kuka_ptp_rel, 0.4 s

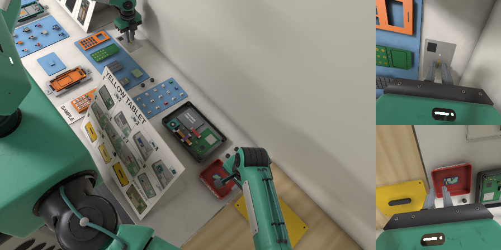R joints 89 70 -103 119 84 -79 50, 476 -353 80, -1 0 -100, 0 100 0, 20. L joints 90 57 -111 83 92 -69 -63, 627 439 23, 0 0 -100, 100 0 0, 16. Torso joints 614. Base. Camera 114 -391 948, 40 30 -87, 74 -66 11

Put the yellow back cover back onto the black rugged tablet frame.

L: PTP_REL {A1 -0.69, A2 -0.20, A3 0.00, A4 -0.32, A5 -0.21, A6 0.61, A7 -0.02}
